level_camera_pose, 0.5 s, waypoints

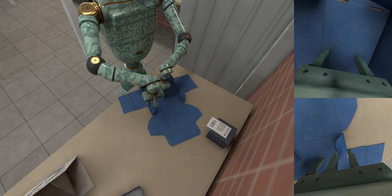R 14 751 501, -3 100 9, -93 0 -37, 29. L 89 821 643, -7 100 -3, -35 0 94, 79. Base. Camera 836, -2 81 58, 100 2 0
R504688375497600509407500463029 L522705411493600497465500594079 B500500500

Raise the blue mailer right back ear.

R501696375494599513407499463000 L521707411492600497465500594079
